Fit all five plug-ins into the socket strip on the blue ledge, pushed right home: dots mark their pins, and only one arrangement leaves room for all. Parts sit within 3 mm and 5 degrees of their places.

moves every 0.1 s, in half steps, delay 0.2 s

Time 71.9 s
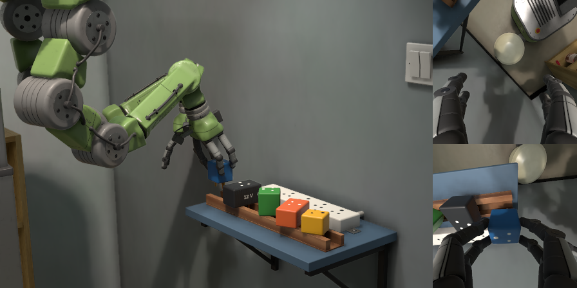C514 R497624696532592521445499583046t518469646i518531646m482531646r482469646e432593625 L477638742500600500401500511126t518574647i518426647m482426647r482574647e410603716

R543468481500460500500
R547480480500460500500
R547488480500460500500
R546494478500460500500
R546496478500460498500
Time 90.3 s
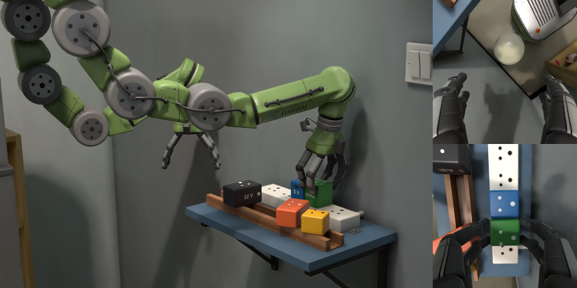C514 R556631665488598517579499561050t519467646i518533647m482533647r482467646e489576635 L477638742500600500401500511126t518574647i518426647m482426647r482574647e409603716

R493478495501468487500t500486501i500516500m500515500r500485500
R491480494501466485500i500511500m500511500r500489500
R490480492499464486500
R488482492497464486500
R488486492495464485500
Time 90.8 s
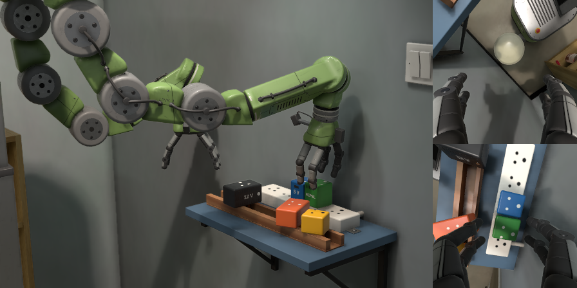C514 R555625664493598516561492579078t519454646i518547647m482546646r482453646e486576634 L477638742500600500401500511126t518574647i518426647m482426647r482574647e409603716

R488488490495464485500
R488488490491466488500
R488490490489466488500
R488492490485466489500
R488494490484466491500
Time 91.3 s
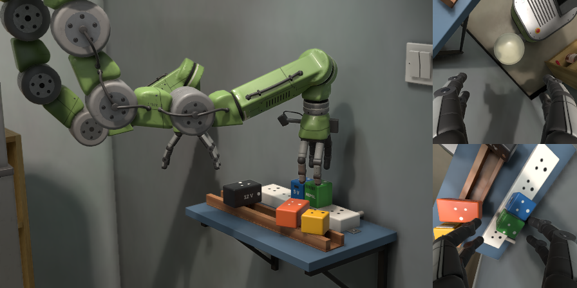C514 R553622662502599511531489594080t519452646i518548646m482548646r482452646e480578634 L477638742500600500401500511126t518574647i518426647m482426647r482574647e409603716

R488496490482466494500
R488496490482468494500
R488496490481468496500
R488498490479468498500
R488498490478468503500e494480511 Le502502502
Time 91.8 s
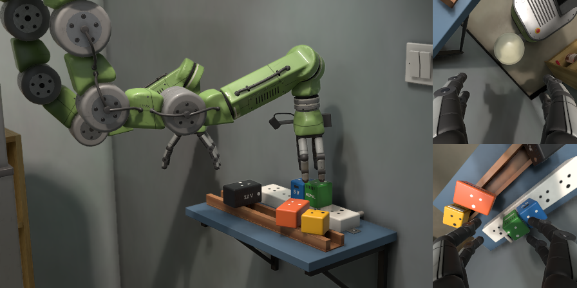C514 R551621659508600498501502600080t519452646i518548646m482548646r482452646e475578635 L477638742500600500401500511126t518574647i518426647m482426647r482574647e409603716

R488498492478468505500
R488498492479468509500
R488500492480470510500
R490498492480470512500
R490498490481470514500
